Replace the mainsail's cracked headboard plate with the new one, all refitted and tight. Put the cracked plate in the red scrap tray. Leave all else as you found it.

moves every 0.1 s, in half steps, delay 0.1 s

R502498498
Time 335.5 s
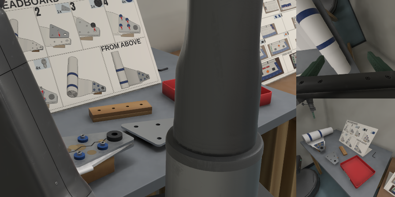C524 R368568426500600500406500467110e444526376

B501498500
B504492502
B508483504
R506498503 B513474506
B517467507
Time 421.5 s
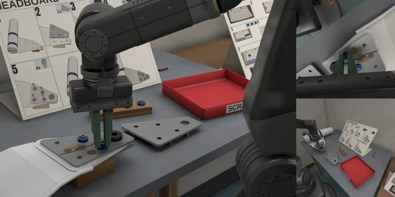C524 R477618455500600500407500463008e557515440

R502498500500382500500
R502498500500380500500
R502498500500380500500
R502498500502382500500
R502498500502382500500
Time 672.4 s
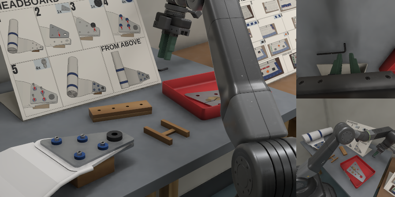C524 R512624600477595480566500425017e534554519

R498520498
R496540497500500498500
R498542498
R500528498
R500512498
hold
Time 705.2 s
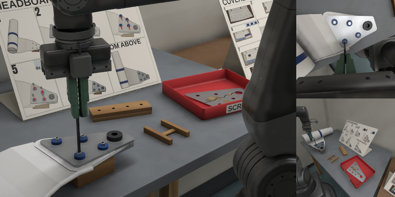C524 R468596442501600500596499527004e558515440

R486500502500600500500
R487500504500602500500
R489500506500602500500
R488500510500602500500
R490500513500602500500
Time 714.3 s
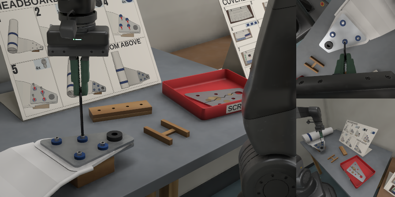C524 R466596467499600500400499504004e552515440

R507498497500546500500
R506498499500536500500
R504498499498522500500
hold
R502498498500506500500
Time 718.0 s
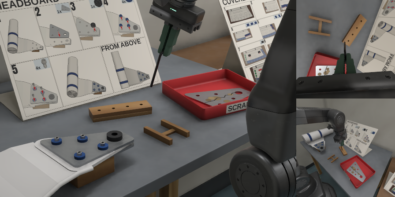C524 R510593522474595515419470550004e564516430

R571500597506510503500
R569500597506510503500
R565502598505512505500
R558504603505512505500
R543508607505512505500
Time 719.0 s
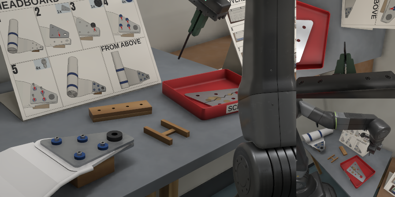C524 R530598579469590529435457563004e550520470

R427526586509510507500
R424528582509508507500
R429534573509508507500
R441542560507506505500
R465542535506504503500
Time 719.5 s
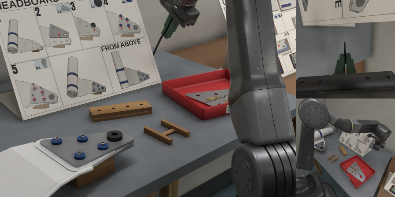C524 R512607602466586538443449565004e542529489

R484538512
R496520497
R499506496
hold
hold
hold
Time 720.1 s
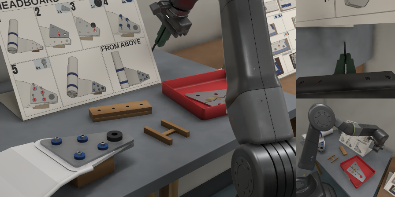C524 R508614605466585539444448564004e539532495

hold
R501498496
R499498496
R499498496
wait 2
R512506488500500500507
R519516479
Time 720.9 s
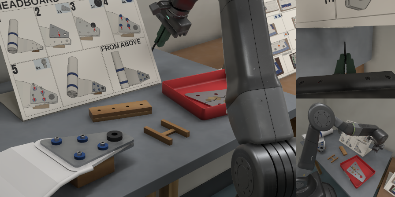C524 R508614605466585539444448564004e539532494

R519524481
R512532486
R505538493
R501540496500500500507
R500538498
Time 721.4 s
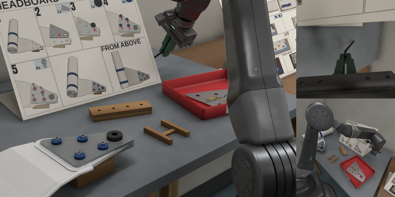C524 R512621601466585539444448564005e540531494

R500538498
R500530498
R500520498
R500510498
hold
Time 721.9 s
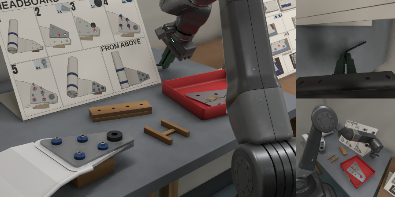C524 R512630601465585539444448564005e540534497

hold
hold
R500498498500500500510
hold
hold
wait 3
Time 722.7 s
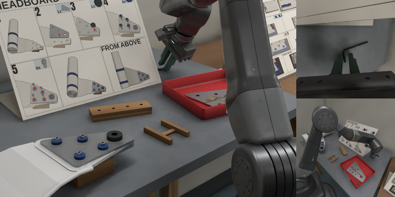C524 R512631601465585539444448564015e539534498

R498488498
R498468498
R500444498
R500422498
R500408498
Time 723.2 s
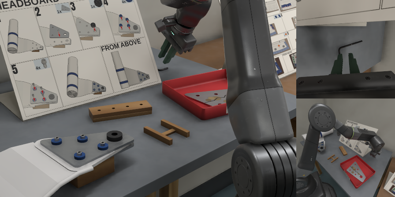C524 R512623601466585539444448564015e540532495

R500404498
R500416498
R500438498
R500464500
R500484500
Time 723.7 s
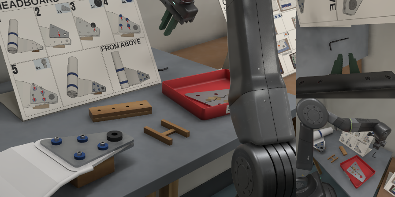C524 R512602601466585539444448564015e542528488

hold
hold
hold
hold
hold
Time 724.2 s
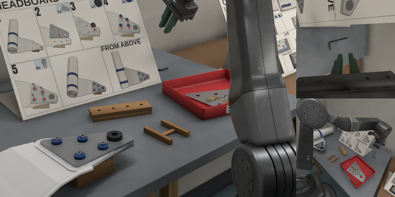C524 R512601601465585539444448564015e542528488

hold
hold
hold
hold
hold
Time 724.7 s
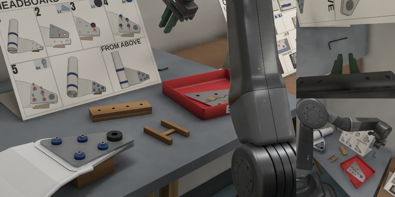C524 R512601601465585539444448564015e542528488

done
